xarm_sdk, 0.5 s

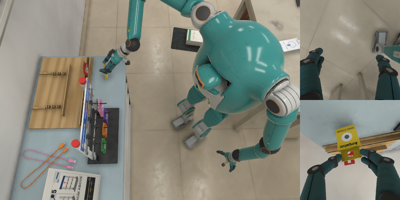R 480 -427 892, 64 -30 -71, 54 83 14, 45, tips 0 -28 146, 12 32 147, -12 36 147. L 31 364 351, 0 0 -100, 2 -100 0, 126, tips 0 75 145, 12 -74 147, -12 -74 147. Base. Camera 629 243 1916, -23 -33 -92, -85 53 3
right.set_servo_cartesian([480.2, -426.7, 892.4, 169.1, 44.1, 139.2])
right.set_gripper_position(302)
right.move_thumb(0.0, -28.1, 145.6)
right.move_index(11.5, 31.9, 147.1)
right.move_middle(-11.5, 35.8, 146.8)
left.set_servo_cartesian([30.7, 364.2, 351.5, 179.9, -0.3, 1.4])
left.set_gripper_position(850)
left.move_thumb(0.0, 75.1, 145.5)
left.move_index(11.5, -74.0, 146.6)
left.move_middle(-11.5, -74.0, 146.6)
base.move(0.0, 0.0, 0.0)

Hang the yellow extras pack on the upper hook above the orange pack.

right.set_servo_cartesian([484.1, -351.1, 949.5, 168.9, 44.1, 138.2])
right.set_gripper_position(202)
right.move_thumb(0.0, -23.6, 144.8)
right.move_index(11.5, 26.3, 146.1)
right.move_middle(-11.5, 36.0, 146.2)
left.set_servo_cartesian([30.4, 364.2, 351.4, 179.9, -0.3, 1.4])
base.move(0.0, -0.2, 0.0)
